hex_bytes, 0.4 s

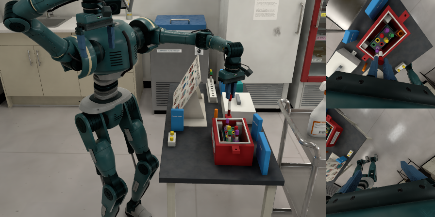R -222 309 1035, 0 100 0, -62 0 -78, 110. L 284 609 1289, 0 100 0, -90 0 -44, 15. Base. Camera 880, -1 46 89, 100 2 0

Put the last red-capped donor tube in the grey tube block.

8008008008008008000008368268B1800800800EB0800800800
